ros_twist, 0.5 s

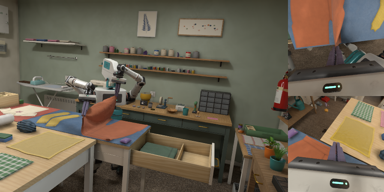R 676 -360 298, 66 -28 -70, -39 -92 0, 4. L 387 -33 385, 1 -12 -99, -65 -75 9, 4. Base. Camera 2175 -568 724, -90 41 -17, 40 91 8

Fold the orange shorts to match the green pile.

right_twist: {linear: {x: -0.051, y: -0.081, z: 0.000}, angular: {x: -0.01, y: 0.00, z: -0.12}}
right_gripper: {position: 0.000}
left_twist: {linear: {x: -0.011, y: -0.047, z: 0.000}, angular: {x: 0.01, y: 0.00, z: -0.13}}
left_gripper: {position: 0.000}
cmd_vel: {linear: {x: 0.005, y: 0.000}, angular: {z: 0.105}}
